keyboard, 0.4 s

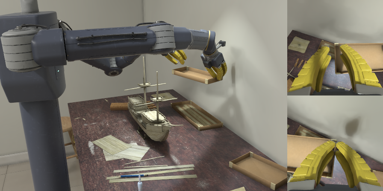R 351 390 1444, 38 81 45, 62 13 -77, 0. L 185 343 1632, 61 69 38, 63 -12 -77, 27. Camera 666, -1 31 95, 100 4 0

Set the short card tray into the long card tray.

L> d2 f3 w1 x1
